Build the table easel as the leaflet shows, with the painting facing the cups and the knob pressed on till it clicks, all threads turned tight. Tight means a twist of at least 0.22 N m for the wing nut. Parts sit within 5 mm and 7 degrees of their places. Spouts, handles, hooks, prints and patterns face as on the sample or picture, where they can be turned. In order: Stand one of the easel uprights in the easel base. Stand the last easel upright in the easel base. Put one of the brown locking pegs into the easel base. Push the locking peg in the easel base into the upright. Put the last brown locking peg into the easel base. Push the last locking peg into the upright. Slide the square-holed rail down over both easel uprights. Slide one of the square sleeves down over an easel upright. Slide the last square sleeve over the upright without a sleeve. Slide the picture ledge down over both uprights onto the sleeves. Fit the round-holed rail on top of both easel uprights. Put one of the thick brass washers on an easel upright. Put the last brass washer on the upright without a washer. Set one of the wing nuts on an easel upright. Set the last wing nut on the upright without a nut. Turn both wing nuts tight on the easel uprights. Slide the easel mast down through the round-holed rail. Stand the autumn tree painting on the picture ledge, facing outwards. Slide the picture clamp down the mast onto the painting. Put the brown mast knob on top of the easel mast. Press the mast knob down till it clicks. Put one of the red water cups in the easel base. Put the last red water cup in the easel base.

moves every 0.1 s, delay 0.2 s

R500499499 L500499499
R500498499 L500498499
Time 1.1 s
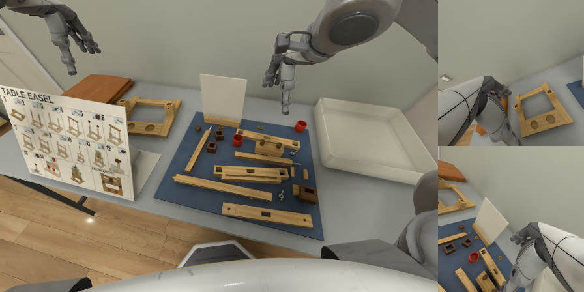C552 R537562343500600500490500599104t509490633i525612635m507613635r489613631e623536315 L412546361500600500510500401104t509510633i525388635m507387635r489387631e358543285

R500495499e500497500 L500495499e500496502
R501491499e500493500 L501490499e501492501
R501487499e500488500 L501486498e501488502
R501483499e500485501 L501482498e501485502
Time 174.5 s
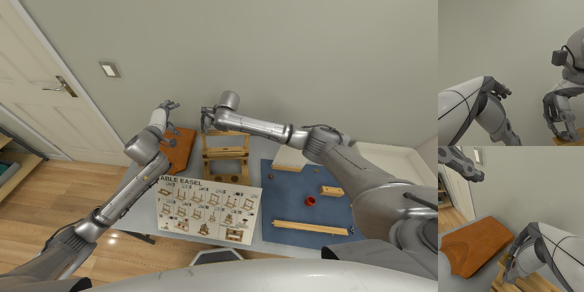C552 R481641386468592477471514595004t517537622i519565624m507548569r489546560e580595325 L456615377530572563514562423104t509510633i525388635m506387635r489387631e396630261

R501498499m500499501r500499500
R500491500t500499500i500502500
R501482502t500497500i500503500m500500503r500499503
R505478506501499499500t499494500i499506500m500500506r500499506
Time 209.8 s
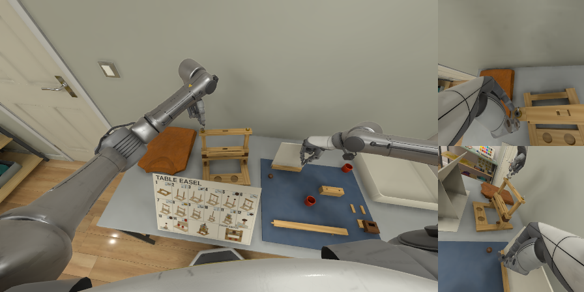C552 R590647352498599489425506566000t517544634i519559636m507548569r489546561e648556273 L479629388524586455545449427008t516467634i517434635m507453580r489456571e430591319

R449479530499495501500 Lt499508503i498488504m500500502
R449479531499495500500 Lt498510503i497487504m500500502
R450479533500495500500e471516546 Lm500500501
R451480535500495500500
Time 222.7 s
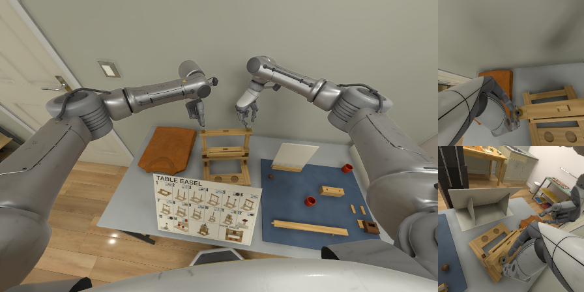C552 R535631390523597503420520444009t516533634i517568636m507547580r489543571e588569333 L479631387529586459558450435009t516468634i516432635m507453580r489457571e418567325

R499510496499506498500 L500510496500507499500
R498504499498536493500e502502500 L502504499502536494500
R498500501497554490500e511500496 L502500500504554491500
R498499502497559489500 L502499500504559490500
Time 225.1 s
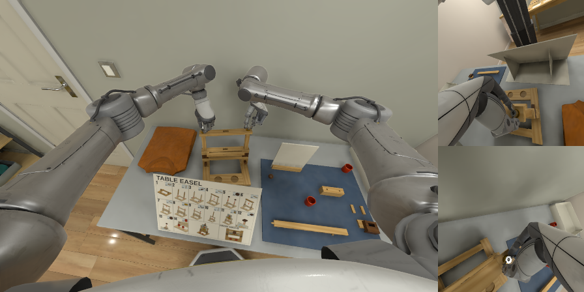C552 R536637389465588468581546537010t516532634i516569636m507547581r489543571e594574329 L480636385488599512444483581010t516468634i516432635m507453580r489457571e434568327

R499498499500496501500 L499498498500496501500
R498493501501475505500 L500493500498476505500
R497487503502453508500e510487499 L501487502497454508500i500501500
R497484503503443510500t500501500e511485499 L501484503496443510500e479494498
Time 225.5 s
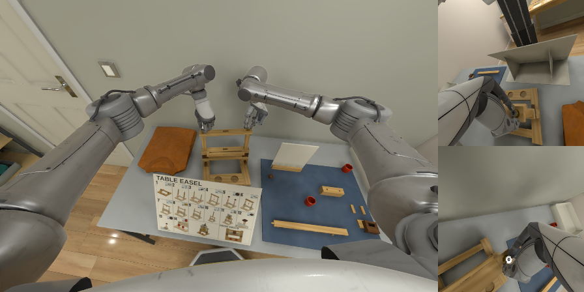C552 R535636389466588466578547542009t516533634i516568635m507547581r489543571e595574329 L480636385486598511440483578009t516468634i516432635m507453580r489457571e433568327

R495484502504441511500t500499500i500501500e509489499 L499485503496440510500i500499500e476493498
R495488501504440512500t500498501e506493499 L499489504496439509500i500499500e476495497
R495493499503440511500 L499494503497440509500
R496496498503440511500 L498498502497440510500
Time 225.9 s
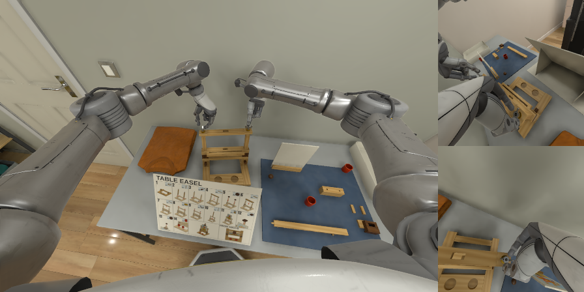C552 R535631390490586450515551585007t516534634i517568635m507547581r489543571e600568328 L480630386472595486404473511008t516467634i517432635m507453580r489457571e422566326

R496498497503440512500 L497499502497440510500t500501500
R497498496503440512500 L496500501496440510500
R497498495503441511500 L496500500496440510500e495494500
R498498495503441511500 L496500499497440510500
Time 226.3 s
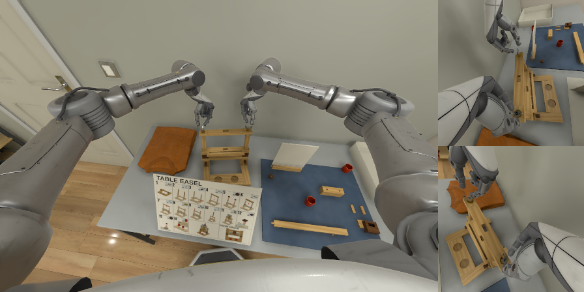C552 R535630390518589458436543564009t516533635i517568635m507547581r489543571e599568329 L480629387483590459434458437009t516467634i517432635m507453580r489457571e414565324

R498498495503440511500 L496499499497440510500
R499498495503440511500 L495500498496440510500
R500500494503440510500 L496502497496440510500
R502506493503440510500e474501509 L496507495496440511500e519503505
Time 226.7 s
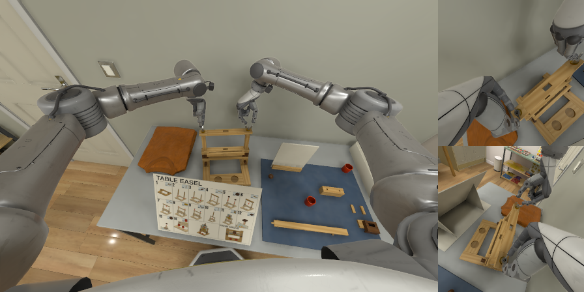C552 R535630390529594485404528492009t516533635i517568635m507547581r489543571e592569332 L479629387511586451511450414009t516468634i517432635m507453580r489457571e414563325

R502513493502444509500e476503508 L498513493495444510500e524506503
R501515494501464506500 L499515493497465507500
R500512496500490501500 L500514495499491502500
R499507498499522495500 L500507498501522497500
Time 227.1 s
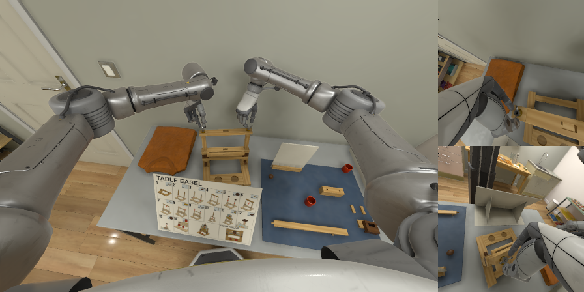C552 R535634389517598509437518424009t516533635i517568635m507547581r489543571e586571334 L479634386535587466575452455009t516468634i517432635m507453580r489457571e420566326

R498502500498546491500 L502502500503546492500
R498500501497558489500 L502499500504558490500e488499497
R498499502497561489500 L503499499505561489500t500499500
R499499503498561489500i499500501e517499493 L503499499505561489500
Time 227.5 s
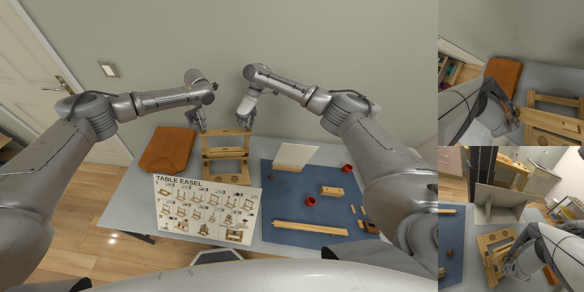C552 R535637388524597502420521444009t516533635i517568635m507547581r489543571e588572332 L480637386528586458557450435010t515468634i517432635m507453580r489457571e418567325

R500499502498560490500 L503499499504560489500
R501499502498560490500t500500499 L503499498504559489500
R502500502498561489500 L503499497504560488500
R502500502498560489500t500501499 L503498496504560488500e514503503
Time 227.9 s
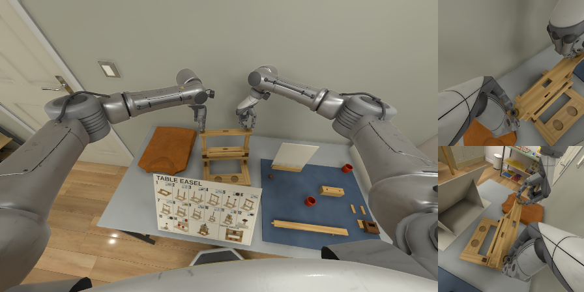C552 R535636389527591469413537532010t515532635i516569636m507547580r489543571e598572328 L480637386494587452469452418010t516468634i516431635m507453580r489457571e414567324

R503500501498560489500 L502498495504560489500e520503504
R503500500498560489500 L501498495505560489500e524502505
R503499499497560489500t500502500 L500498494504560489500i500501500
R503499498497560489500i500500499e489502505 L499498494504560489500
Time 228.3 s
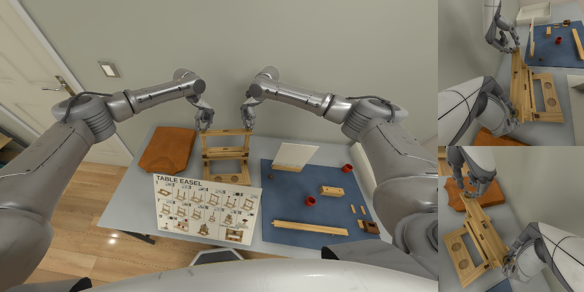C552 R535637389504587450475549583010t515531634i516569636m507547580r489543571e600573327 L480637385474592472410466472010t516468634i516431635m507453580r489457571e420568325

R503499497497560489500 L498499494504560490500
R502499496497560489500 L497499494504560490500i500501500
R502498496497556489500t501503500 L497498495504556491500
R500498497498535493500 L498498496502536495500
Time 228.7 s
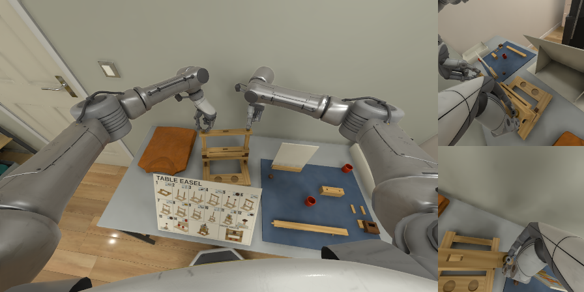C552 R536637389477586454545551573010t515531634i516569635m507547581r489543571e598573327 L480637385476597498412479542010t516468634i516431635m507453580r489457571e427569326

R499499498499513497500 L498499497501514499500
L498499498i500501500
Rt501503499 L498499498500500500500
Li500502500
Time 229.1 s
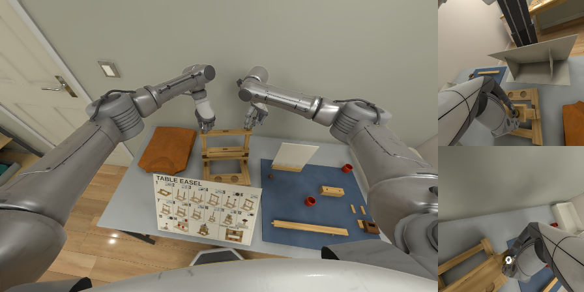C552 R536637389464588468580546537010t515532635i517569635m507547581r489543571e594576329 L480637385488599512444483581010t516468634i516431636m507453580r489457571e434568327

hold
hold
hold
Li500502499
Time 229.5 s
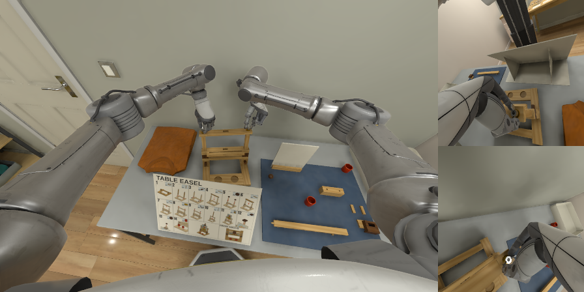C552 R536637389465588468580546537010t516532634i517569635m507547581r489543571e594576329 L480637385488599511444484581010t516468634i516431636m507453580r489457571e435568327

Ri499500501
hold
hold
Rt501503499
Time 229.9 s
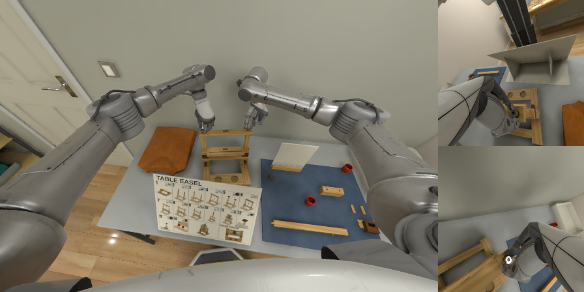C552 R536637389465588468580546537010t516532634i516569636m507547581r489543571e594576329 L480637385488599512444483581009t516468634i516432635m507453580r489457571e435568327

R499496499501491501500i500499499 L499496498500491502500i500501499e503497502
R498491501502469505500e506490501 L500491500498469506500e493494500
R497486503503450509500i500498499e510486500 L501486502497450509500e484493500
R496484503503442511500t500500501i499500500e510487499 L501484503496441509500i500499500e478494499
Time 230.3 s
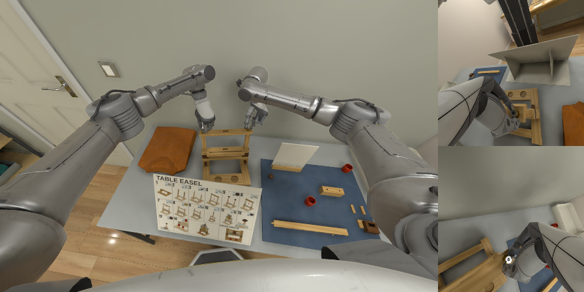C552 R536636389467588465575547546008t516534634i516569636m507547580r489543571e595574329 L480636385484598510437482575009t516468634i517433635m507453580r489457571e432567327

R495485502503440511500t500498501i500501500e507490499 L499486504496440509500i500498501e476494498
R495489501503440511500i500501500e504494500 L498491504496439509500
R495494499503440512500t500498500e501498500 L498495503496439510500
R496497498503440512500e497499502 L498498502497440510500
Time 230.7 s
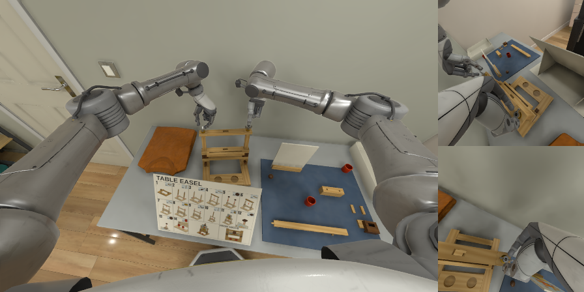C552 R535631390492586449509551586008t516534634i516568635m507547580r489543571e600569328 L480630386472595484404472505009t516467634i517432635m507453580r489457571e421564326

R496498497503440512500 L497499501497440510500
R496498496503440512500 L496499501497440510500
R497498495503441511500 L496499500497440510500
R498498495503440511500 L496500499496440510500
